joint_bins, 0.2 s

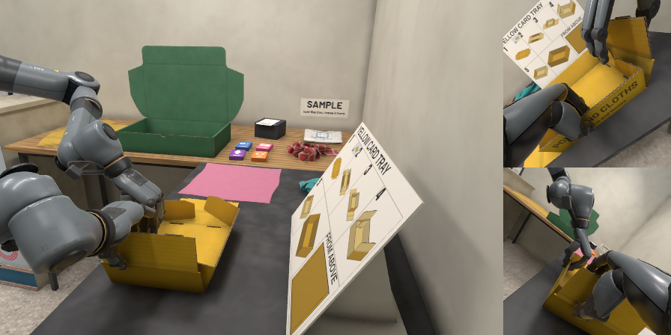R joints 15 24 -8 109 77 -76 -48, 538 -85 90, 10 42 -90, 23 87 43, 54, tips 17 10 124, 27 82 125, 6 78 125, -15 79 122. L joints 55 55 -80 119 30 -62 75, 524 55 38, -5 0 -100, -96 27 5, 0, tips 17 -38 123, 24 -52 124, 6 -52 123, -13 -51 121. Torso joints 633. Base. Camera 721 -630 444, 7 93 -35, 100 -7 1

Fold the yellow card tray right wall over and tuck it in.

130 132 134 135 132 122 135 157 128 127 128 128 128 128 128 128 128 128 131 128 128 128 128 128 128 128 128 0 128 128 128 128 128 128 128 128 128 128 128 128 128 128 128 128
